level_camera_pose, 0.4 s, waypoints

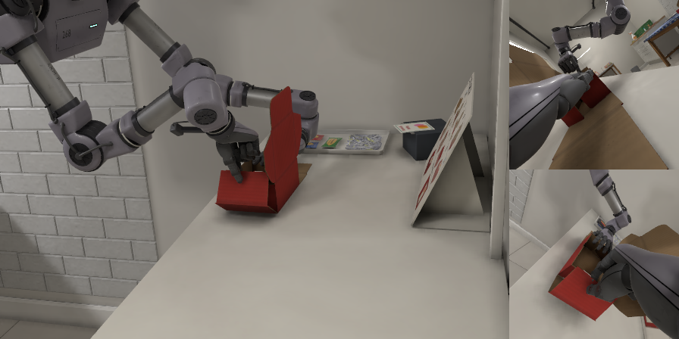R -71 489 1338, 15 99 0, 35 -5 94, 0, tips 14 40 125, 21 53 126, 5 45 62, -12 43 55, -28 40 51. L 6 594 1554, -21 80 -56, 37 59 72, 29, tips 52 -105 75, 30 -144 97, 5 -153 102, -20 -144 97, -44 -123 85. Base. Camera 588, -3 34 94, 100 8 0
R482622584515599500535495594000t500500500i500500500m500500500r500500500l500500500 L502649639479580444537559572029t500500500i500500500m500500500r500500500l500500500 B500500500

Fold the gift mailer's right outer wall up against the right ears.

R482620586517598505533490594000t503513495i499488495 L500651639479582447536557574026t501500500i499505506m500499499l502506506
